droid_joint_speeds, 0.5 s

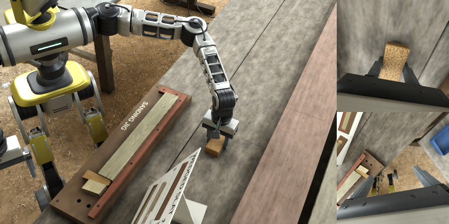R joints 112 41 -99 80 -74 98 -141, 504 -238 1057, 0 0 -100, 0 -100 0, 110. L joints 79 60 -93 75 88 -77 -44, 488 417 820, 0 1 -100, -86 -51 0, 51. Torso joints 377. Base. Camera 1164 -173 1848, -61 35 -71, 49 87 1

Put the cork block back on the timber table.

[0.00, 0.00, 0.00, 0.00, 0.00, 0.00, 0.00, 0.00, 0.01, 0.01, 0.01, 0.01, 0.00, -0.02, 0.00, 0.26, 0.000, 0.000, 0.000, 0.000]
